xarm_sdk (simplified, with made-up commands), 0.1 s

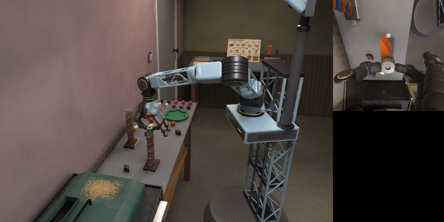R 674 95 249, 0 0 -100, -93 37 0, 29, tips 0 -29 158, 30 99 175, 0 24 160, -30 99 175. Base. Camera 708 1483 1017, -8 -90 -43, -99 10 -2
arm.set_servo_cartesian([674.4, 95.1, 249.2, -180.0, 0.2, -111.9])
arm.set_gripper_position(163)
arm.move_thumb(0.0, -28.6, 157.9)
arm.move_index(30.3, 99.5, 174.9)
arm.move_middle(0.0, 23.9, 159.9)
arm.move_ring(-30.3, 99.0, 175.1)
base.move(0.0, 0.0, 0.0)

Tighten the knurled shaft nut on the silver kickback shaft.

arm.set_servo_cartesian([674.4, 95.6, 248.1, -179.9, 0.1, -112.3])
arm.set_gripper_position(81)
arm.move_thumb(0.0, -19.3, 154.2)
arm.move_index(30.3, 99.3, 175.0)
arm.move_middle(0.0, 8.9, 153.2)
arm.move_ring(-30.3, 98.9, 175.2)
